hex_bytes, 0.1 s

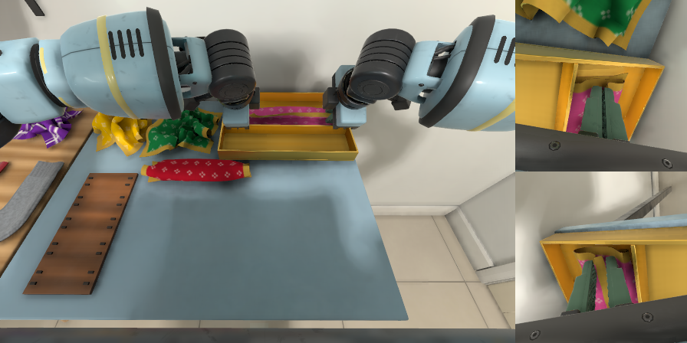R 177 342 412, 0 85 53, 0 53 -85, 14. L -40 340 412, 1 85 53, -1 -53 85, 1. Base. Head 0 54. Camera 371, 0 81 58, 100 0 0

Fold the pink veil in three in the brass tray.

80B7F47FD8117F4804CDB8088177F9800800800D4F800800800800800
